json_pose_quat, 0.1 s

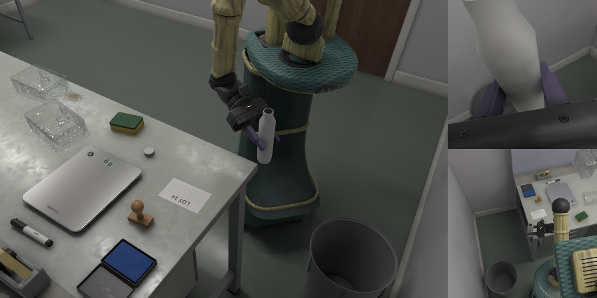R 399 -209 872, 83 38 -41, 42 -91 0, 40. Camera 1076 -473 1506, -72 15 -68, 21 98 0
{"arm": {"position": [0.399, -0.209, 0.872], "rotation": [0.116, -0.821, -0.179, -0.530], "gripper": 0.040}}

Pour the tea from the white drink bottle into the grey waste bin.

{"arm": {"position": [0.428, -0.167, 0.857], "rotation": [0.134, -0.814, -0.206, -0.526], "gripper": 0.029}}
